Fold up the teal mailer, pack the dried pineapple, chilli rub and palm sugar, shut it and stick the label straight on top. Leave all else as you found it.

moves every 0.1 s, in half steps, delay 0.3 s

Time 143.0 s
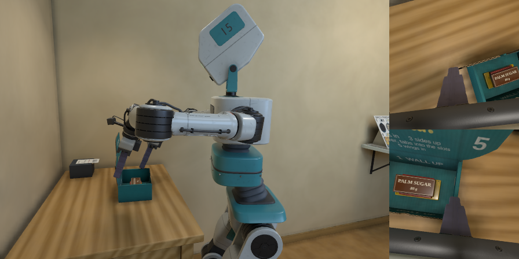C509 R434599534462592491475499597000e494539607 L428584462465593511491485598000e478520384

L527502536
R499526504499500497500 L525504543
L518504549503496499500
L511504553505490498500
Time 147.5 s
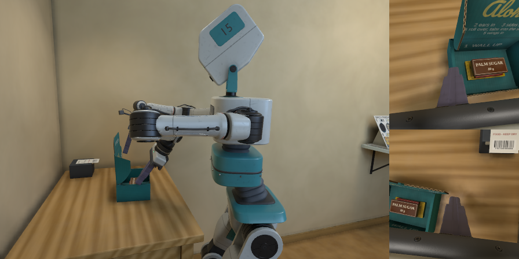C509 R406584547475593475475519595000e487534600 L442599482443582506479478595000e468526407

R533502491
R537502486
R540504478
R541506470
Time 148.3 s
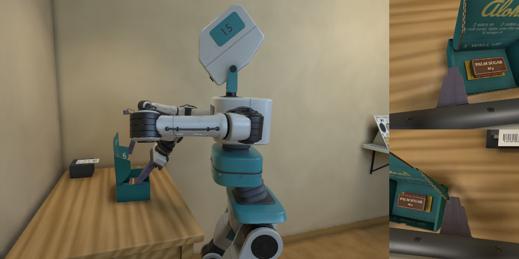C509 R418584543474593475475518595000e493534606 L442599482442581506479478595000e468526407

R505518444507504505500
R498522446509504510500
R491524450511502517500
R482524455511502521500
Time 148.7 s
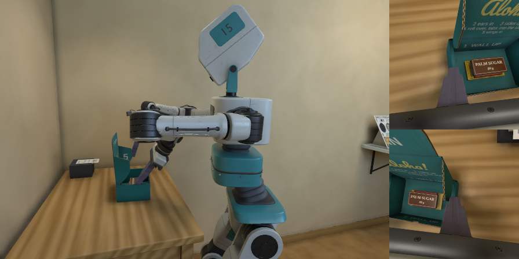C509 R422585532473594478478516596000e488535602 L442599482442581506479478595000e468526407

R476520461512500515500
R471516468512500507500
R470512478508500503500
R474508489
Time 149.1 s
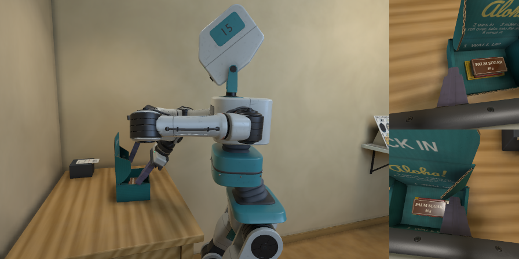C509 R421590522460591487479505598000e482537595 L442599482442581506479478595000e468526407

R482504498
R495502502
R523492506
R552480510
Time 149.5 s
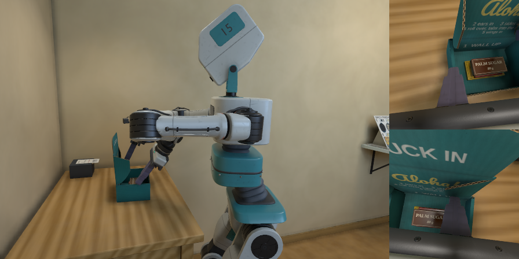C509 R416591518458591491478500598000e478537590 L442599482442581506479478595000e468526407

R567474509
R566472507501500498500
R543450499503500486500e494462498
R519422490504500476500
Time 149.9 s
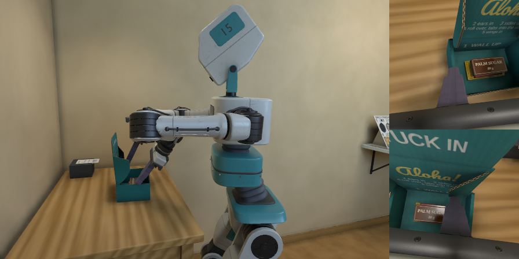C509 R423588519458590491478500598000e482535595 L442599482442581506479478595000e468526407

R503406480507500470500
R500408477507500469500
R493410472507500470500e465428428
R483414466507500470500e475410423
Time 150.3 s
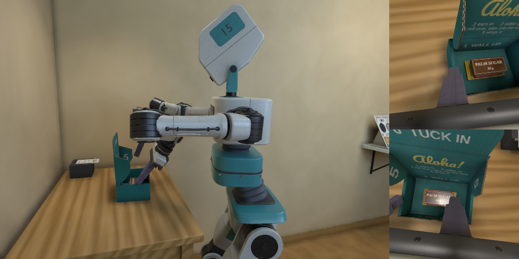C509 R432574518468594493479500598000e478525590 L442599482442581506479478595000e468526407

R471420462506500472500e482404410
R463428461505500474500e490414400
R471456475504500484500e496446428
hold
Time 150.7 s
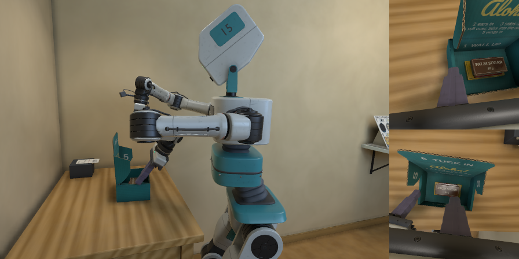C509 R430554512490599498478500598000e472507572 L442599482442581506479478595000e468526407

hold
R494504504
hold
hold
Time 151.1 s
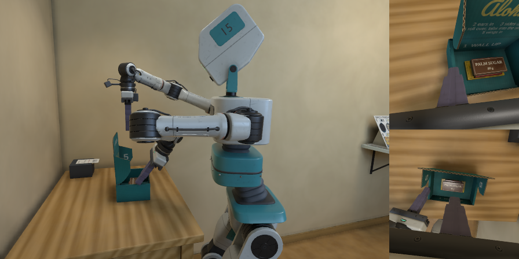C509 R426546507499600500478499598000e471500563 L442599482442581506479478595000e468526407

R494504500
R491506501
R491506501
hold
hold
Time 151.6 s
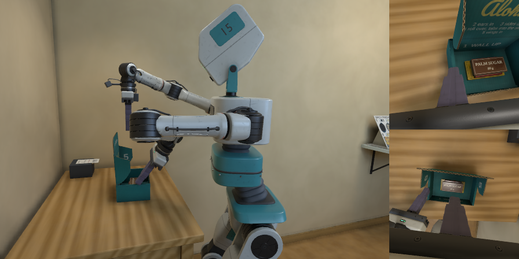C509 R426546507499600500478499598000e471500563 L442599482442581506479478595000e468526407

R465508491
R434512482
R427516478501498498500
R439518482
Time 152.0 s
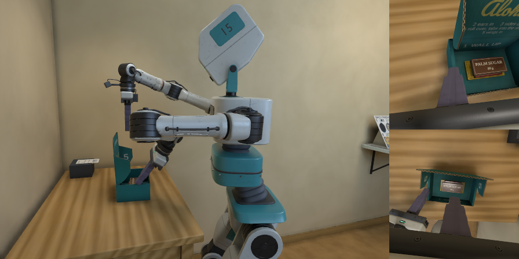C509 R425546507499600500478500598000e470501561 L442599482442581506479478595000e468526407

R461520490
R484520498
R505514504
R521510508499500502500
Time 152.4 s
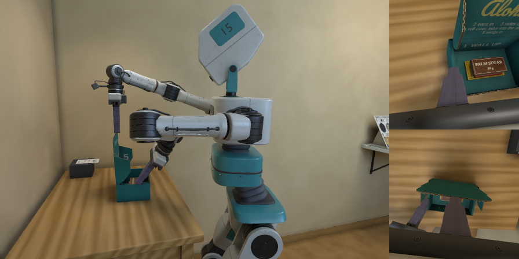C509 R412549503500600500477500597000e468503546 L442599482442581506479478595000e468526407

R542512513498500506500
R558516517498500510500
R560524517498500512500
R550530514497500509500
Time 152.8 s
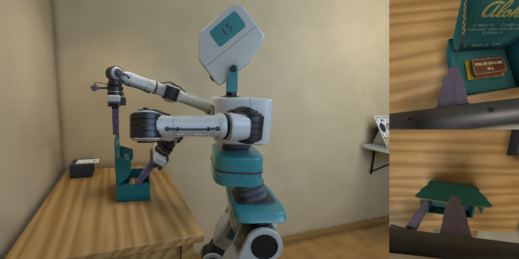C509 R415550503498600500477500597000e469503556 L442599482442581506479478595000e468526407

R542542513496500511500
R538554512497500514500
R533568510498500512500
R526572510498500510500
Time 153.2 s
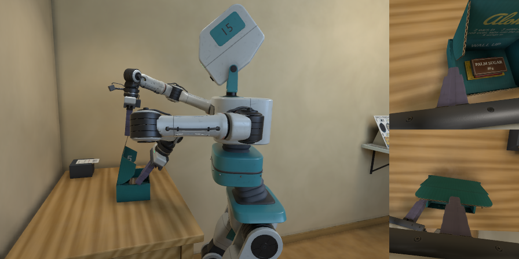C509 R428552506488599497477500597000e473504573 L442599482442581506479478595000e468526407

R519568507498498510500e511522534
R509566505497500508500
R499558502499500504500
R491548501
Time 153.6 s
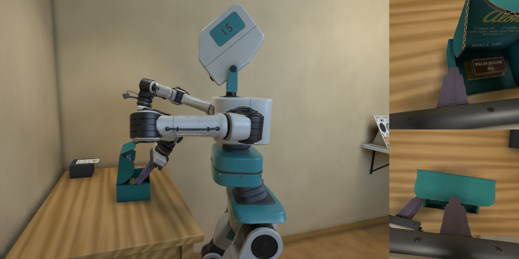C509 R435564508477597495477499597000e476509582 L442599482442581506479478595000e468526406

R485540499
R480536497
R484524498
R491514501
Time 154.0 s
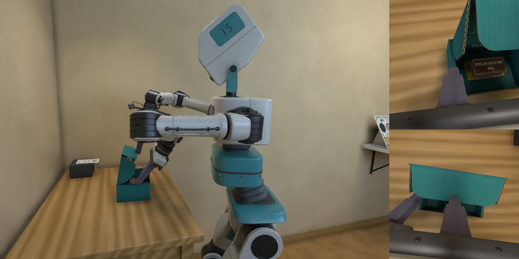C509 R435575508474596494477500597000e475514584 L442599482442581506479478595000e468526407

hold
hold
hold
R501492503499516496540
